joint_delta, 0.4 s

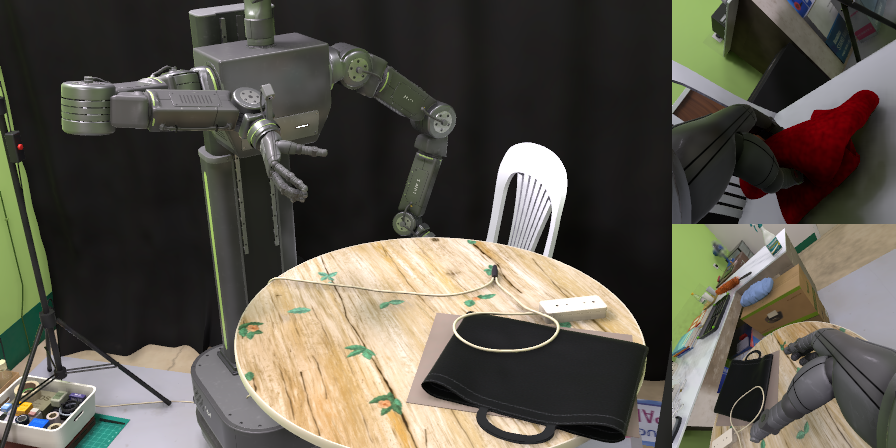R joints 110 53 -108 144 -147 78 14, 485 -107 1020, 68 67 -30, 55 -73 -39, 81, tips 13 -10 103, 18 89 104, 3 90 105, -11 90 102, -24 88 86. L joints 0 60 -90 82 -55 -62 147, 199 427 481, 20 20 -96, -94 -24 -24, 34, tips 11 -18 105, 18 -64 107, 3 -65 107, -12 -64 105, -27 -64 94. Torso joints 628. Camera 1682 -708 1530, -80 43 -42, 49 87 -4

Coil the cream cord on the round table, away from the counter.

L500500500501502500499538t501521499i500483498m501484498r501483498l503483495
